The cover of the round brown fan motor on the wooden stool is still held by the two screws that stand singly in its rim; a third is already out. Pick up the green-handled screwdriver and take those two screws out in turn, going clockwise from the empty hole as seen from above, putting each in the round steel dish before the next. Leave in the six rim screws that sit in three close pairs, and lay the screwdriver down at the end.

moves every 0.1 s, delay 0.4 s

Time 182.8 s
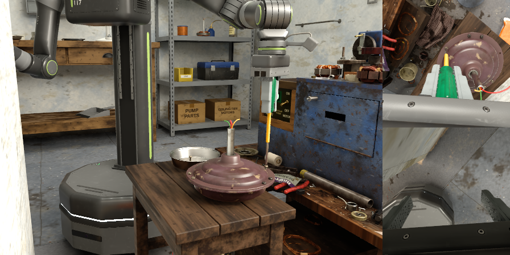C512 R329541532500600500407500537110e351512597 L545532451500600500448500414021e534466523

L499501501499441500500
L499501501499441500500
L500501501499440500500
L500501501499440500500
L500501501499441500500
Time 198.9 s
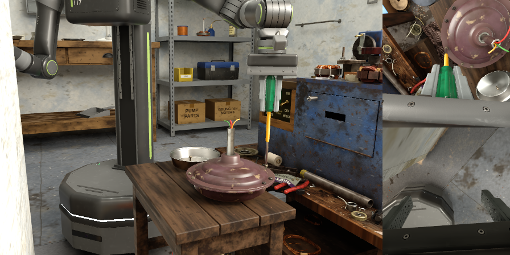C512 R329541532500600500407500537110e351512597 L545532451500600500401500516021e534466523

L499498501499557500500
L499498501499558500500
L500498502500559500500
L500499501500558500500
L499499501500558500500
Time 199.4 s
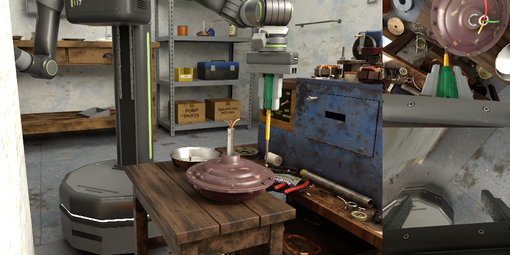C512 R329541532500600500407500537110e351512597 L544531451500600500427500568021e535465523

L499498502500558500500
L499498502500559499500
L500499502500559499500
L500499501500558500500
L500498501500558500500
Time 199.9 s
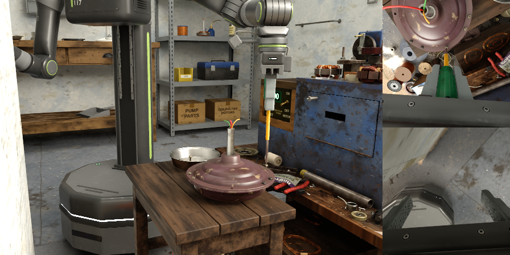C512 R329541532500600500407500537110e351512597 L544531451500600500528500596021e535465523

L499498501500558500500
L499498502500559500500
L499499502500559500500
L500499502500558499500
L500499501500558499500
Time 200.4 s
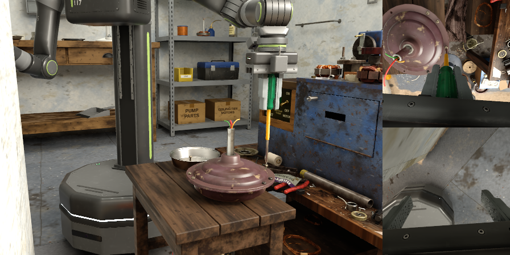C512 R329541532500600500407500537110e351512597 L545531451500600500599500516021e535465524

L499498501500558500500
L499498501500558500500
L500498502500559500500
L500499502500559500500
L500499501499558500500
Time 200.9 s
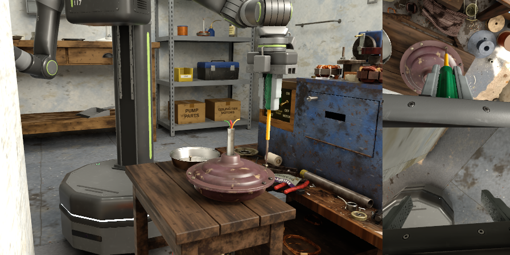C512 R329541532500600500407500537110e351512597 L545531451501600500558500419021e535465523

L499499501499558500500
L499498502500559500500
L499498502500555500500
L500498501500533500500
L500498501500511500500
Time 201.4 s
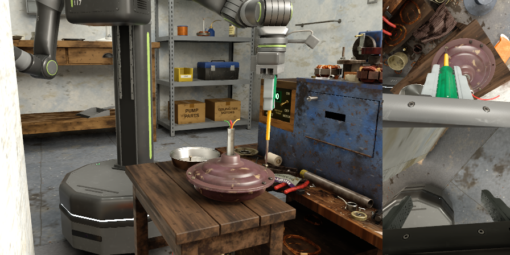C512 R329541532500600500407500537110e351512597 L544531451500600500452500412021e535465523

hold
hold
L499502502
L499505502500496500500
L500504501500476500500
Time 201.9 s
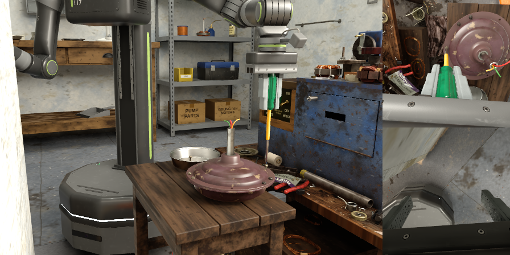C512 R329541532500600500407500537110e351512597 L545531451500600500405500468021e535465523

L500501502500453500500
L499501502500443500500
L499501502500441500500
L499501502500441500500
L499502502500441500500
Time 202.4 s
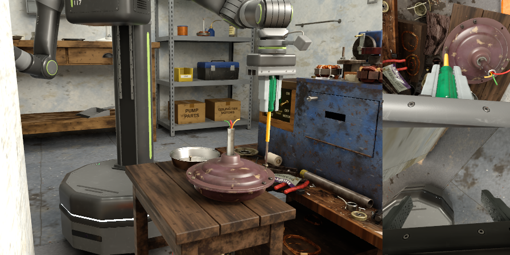C512 R329541532500600500407500537110e351512597 L544532451500600500411500454021e534466523

L499502502500441500500
L499502502500440500500
L499502502500441500500
L500502502499441500500
L500502502499440500500
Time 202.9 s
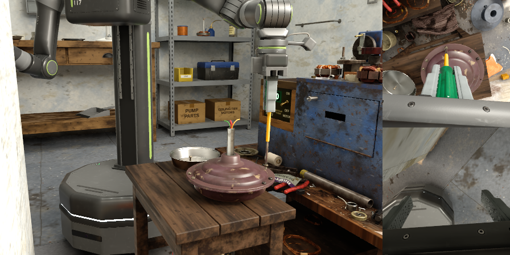C512 R329541532500600500407500537110e351512597 L544532451500600500512500401021e534466523

L500502501500440500500
L499502501500441500500
L499502502499441500500
L499502502499441500500
L500502502499441500500
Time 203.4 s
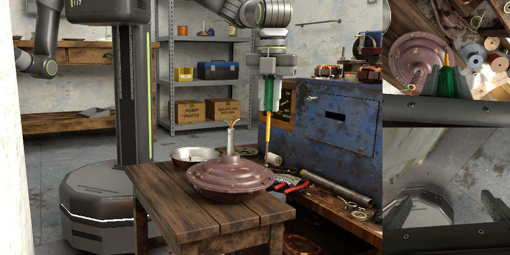C512 R329541532500600500407500537110e351512597 L545532451500600500595500467021e534466523

L500502502499440500500
L500502502499440500500
L499502501500441500500
L499502501500441500500
L499502502499441500500
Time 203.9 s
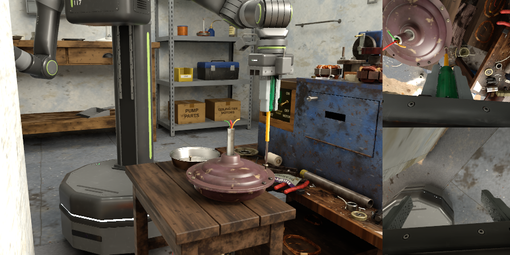C512 R329541532500600500407500537110e351512597 L544532451500600500571500570021e534466523

L500502502499441500500
L500502502499440500500
L499502502500440500500
L499502502500441499500
L499502502500445500500
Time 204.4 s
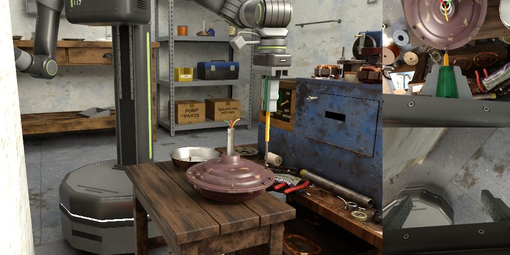C512 R329541532500600500407500537110e351512597 L544532451500600500468500595021e534466523

L500502502499465500500
hold
hold
hold
L500498501
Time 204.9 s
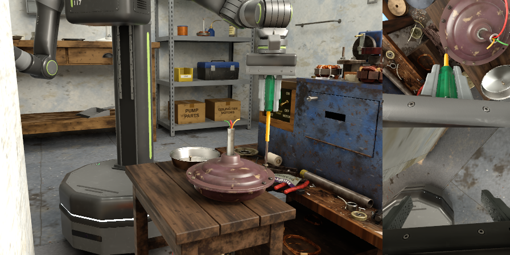C512 R329541532500600500407500537110e351512597 L544532451500600500402500520021e534466523

L500495501500503500500
L499494502500524500500
L499496502500547500500
L500498502500557500500
L499498501500558500500
L499498501500558500500
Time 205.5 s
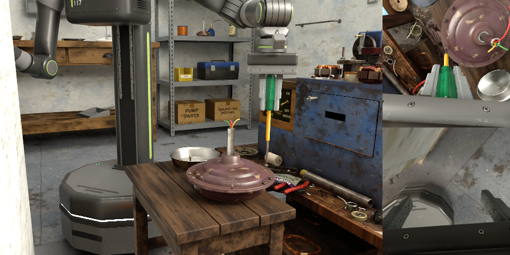C512 R329541532500600500407500537110e351512597 L545531451500600500403500523021e535466523

L500498501500558500500
L500499502500558500500
L499499502500559500500
L499498501500559500500
L500498501500558500500
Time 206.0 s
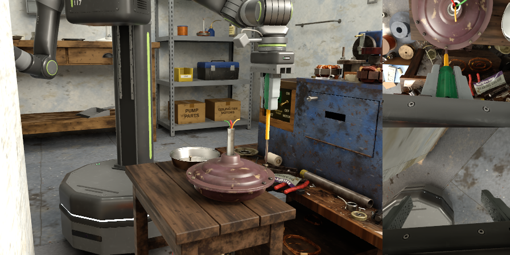C512 R329541532500600500407500537110e351512597 L544531451500600500474500596021e535465523

L500499502500558500500
L500499502500558500500
L499498501500559500500
L499498501500559500500
L499499502500558500500
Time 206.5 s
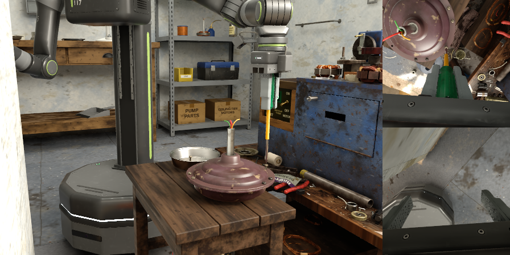C512 R329541532500600500407500537110e351512597 L544531451500600500575500566021e535465523

L500499502499558500500
L500498501499559500500
L500498501500559499500
L499498501500558499500
L499499502500559500500
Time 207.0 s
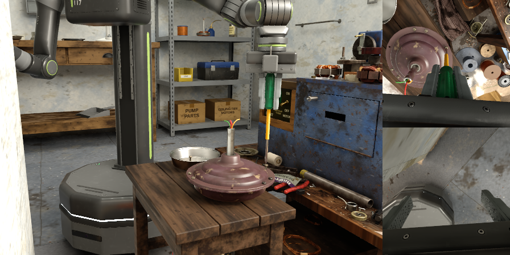C512 R329541532500600500407500537110e351512597 L544531451500600500592500462021e535465523

L500498502500559500500
L500498501500558500500
L499498501500558500500
L499499502500558500500
L499499502500559500500
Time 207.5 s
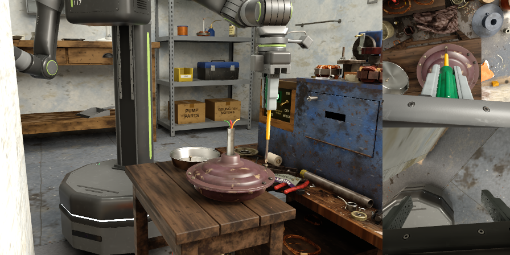C512 R329541532500600500407500537110e351512597 L544531451500600500505500400021e535465524

L499499501500555500500
L500498501499534500500
hold
L500498502500502500500
hold
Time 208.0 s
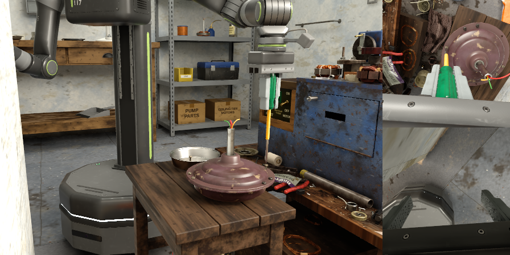C512 R329541532500600500407500537110e351512597 L544531451500600500413500451021e535465523

hold
L499502501
L499505501500495500500
L499504502500475500500
L500502502499453500500
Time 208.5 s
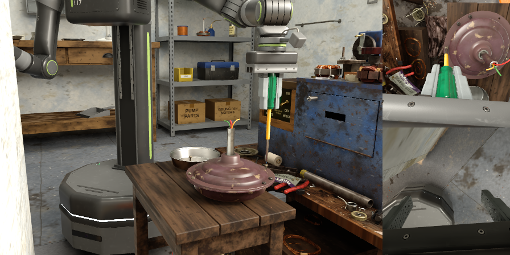C512 R329541532500600500407500537110e351512597 L545531451500600500405500469021e535465523

L500502502499443500500
L500502502500441500500
L499502501500441500500
L499502502500441500500
L499502502499441500500
